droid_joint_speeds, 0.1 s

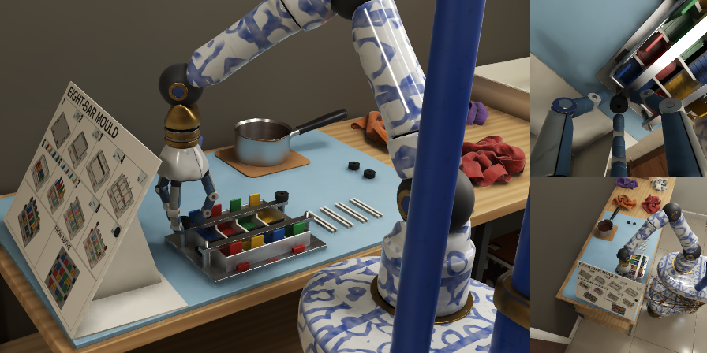R joints 5 31 44 107 -27 52 -142, 442 214 76, 0 -1 -100, -97 -25 0, 38, tips 0 -27 147, 23 13 147, -23 14 147. Torso joints 446. Base. Camera -595 789 701, 74 -53 -41, -57 -82 4

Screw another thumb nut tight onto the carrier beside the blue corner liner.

[-0.01, 0.01, -0.01, -0.02, 0.00, 0.01, 0.00, 0.73, 0.000, 0.000, 0.000, 0.000, 0.000, 0.000, 0.000, 0.000, 0.000, 0.000, 0.000, 0.000, 0.00]
